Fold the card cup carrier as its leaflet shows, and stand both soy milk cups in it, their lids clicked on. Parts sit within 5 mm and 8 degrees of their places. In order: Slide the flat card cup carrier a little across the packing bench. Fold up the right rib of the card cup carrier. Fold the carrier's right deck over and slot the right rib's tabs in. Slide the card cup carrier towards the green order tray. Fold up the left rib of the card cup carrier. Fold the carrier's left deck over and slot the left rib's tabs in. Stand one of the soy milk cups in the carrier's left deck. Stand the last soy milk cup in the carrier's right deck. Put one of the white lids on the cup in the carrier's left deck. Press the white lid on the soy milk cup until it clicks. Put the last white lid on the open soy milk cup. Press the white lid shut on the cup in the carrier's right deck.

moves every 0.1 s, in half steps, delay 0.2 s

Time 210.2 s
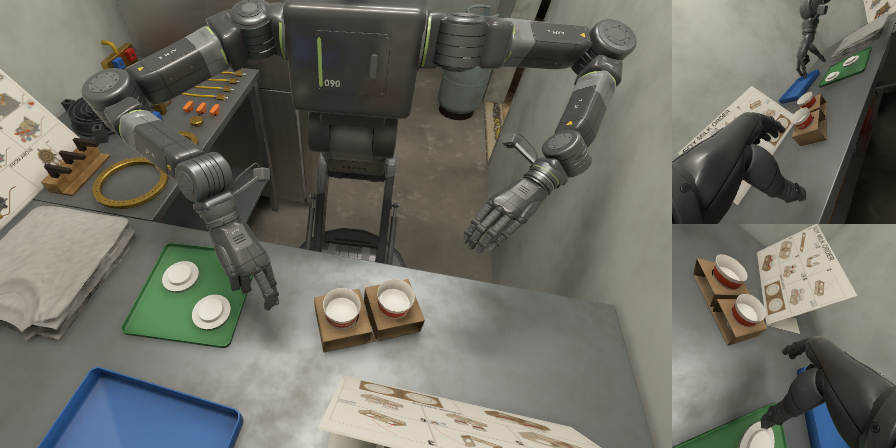C550 R456658344494600493562498422096t515491624i524603625m507603625r490541565l478539559e387606423 L576655369468591476573541555090t515505624i521401625m504401625r487401622l473404606e648600457

R432538503506510495500e483502532
R448548505e492506519
R458550504e494510517
R468544503
R478532502500502500500
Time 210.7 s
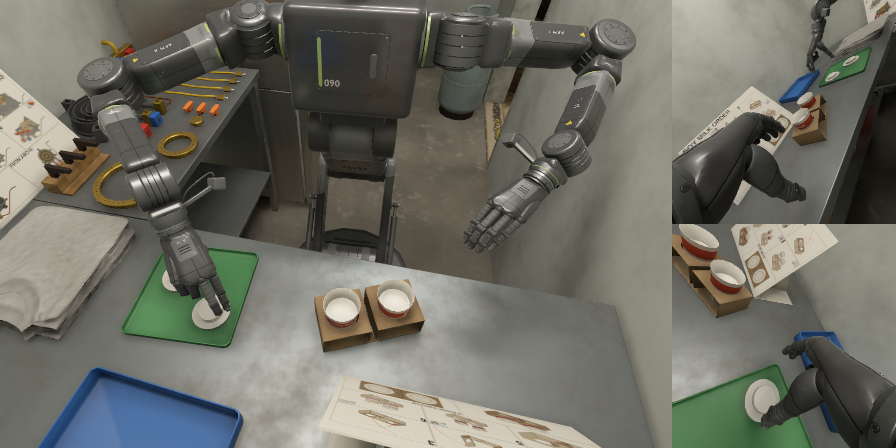C550 R437667345500600500553500415096t515491624i524603625m507603625r490541565l478539559e383608432 L576655369468591476573541555090t515505624i521401625m504401625r487401622l473404606e648600457

R486516499
hold
hold
hold
hold
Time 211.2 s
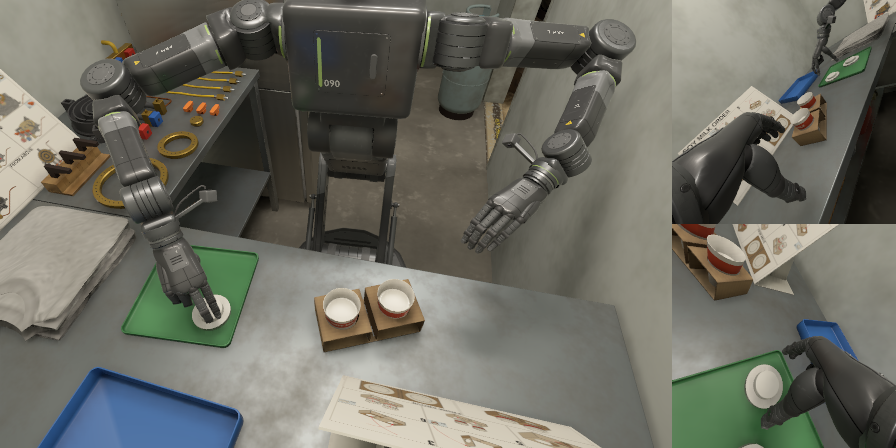C550 R433673346500600500552500415096t515491624i524603625m507603625r490541565l478539559e383609433 L576655369468591476573540555090t515505624i521401625m504401625r487401622l473404606e648600457

hold
hold
R502500498
hold
hold
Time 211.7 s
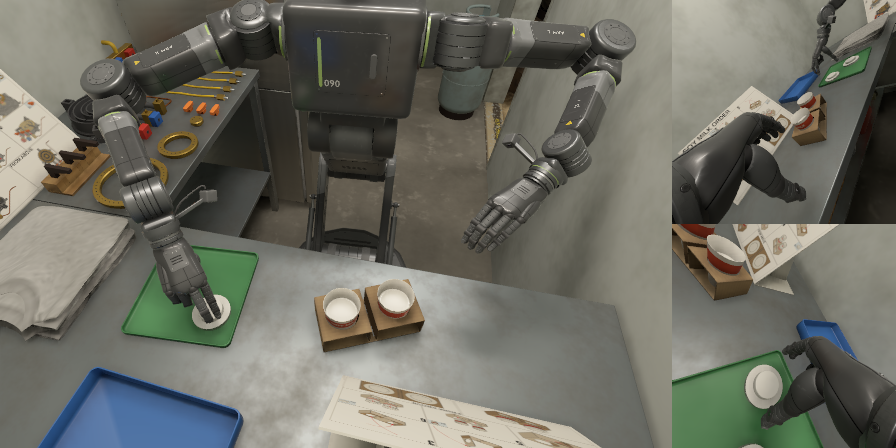C550 R433673346500600500552500415096t515491624i524603625m507603625r490541565l478539559e383609433 L576655369468591476573540555090t515505624i521401625m504401625r487401622l473404606e648600457

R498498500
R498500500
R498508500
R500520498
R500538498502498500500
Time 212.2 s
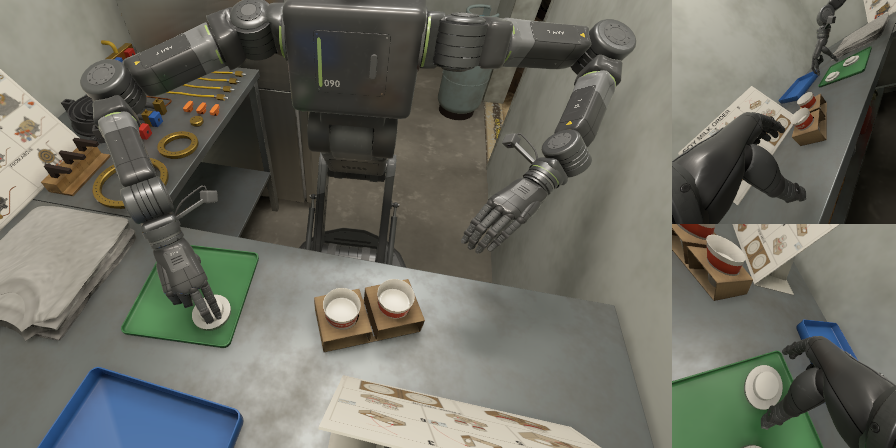C550 R433674346500600500552500415096t515491624i524603625m507603625r490541565l478539559e383610433 L576655369468591476573540555090t515505624i521401625m504401625r487401622l473404606e648600457

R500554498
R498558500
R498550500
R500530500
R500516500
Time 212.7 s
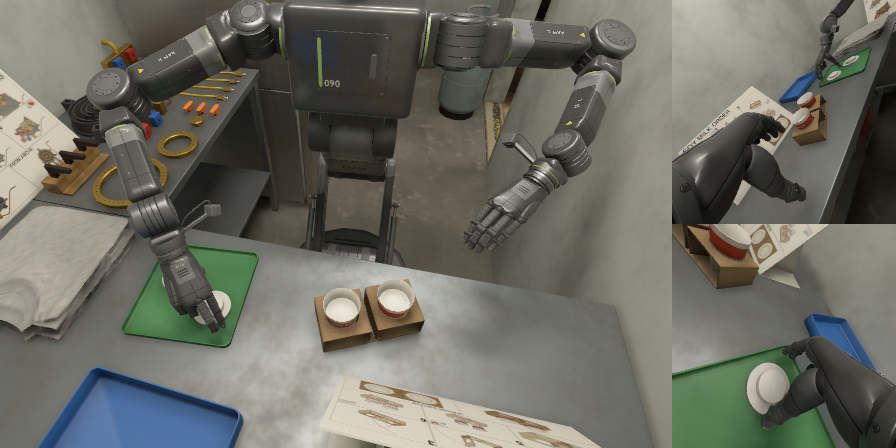C550 R433685345500600501553501415096t515491624i524603625m507603625r490541565l478539559e385615431 L576655369468591476573540555090t515505624i521401625m504401625r487401622l473404606e648600457

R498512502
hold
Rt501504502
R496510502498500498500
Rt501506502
